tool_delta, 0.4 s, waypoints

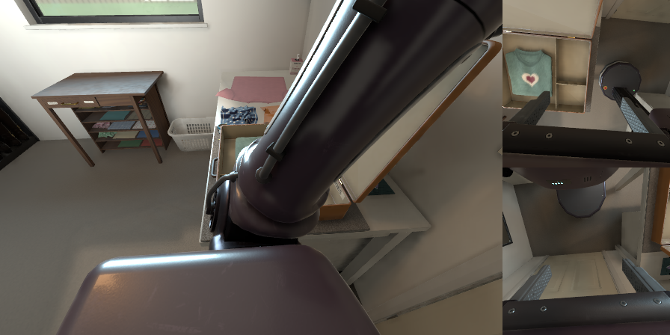R 253 89 -40, 0 100 0, -7 0 100, 110. L 228 65 399, 0 100 0, 7 0 -100, 110. Base. Head 86 43. Camera 643, 0 68 73, 100 0 0

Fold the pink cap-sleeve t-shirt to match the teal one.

R503500499 L497500499 B438504500
